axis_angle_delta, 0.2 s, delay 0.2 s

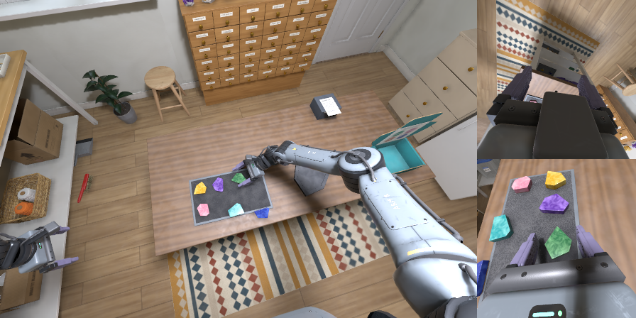R 495 -80 907, -8 78 -63, 99 10 0, 74. L 338 525 1094, 10 -5 -99, 95 31 8, 94. Head -13 66. Camera 218 -14 1757, 40 -9 -91, -23 -97 0

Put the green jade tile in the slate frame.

right position: 0.0 0.0 -0.9; rotation: -0.11 -0.83 -0.55 0.1
left position: 0.0 0.0 0.0; rotation: -0.25 0.11 0.96 0.1
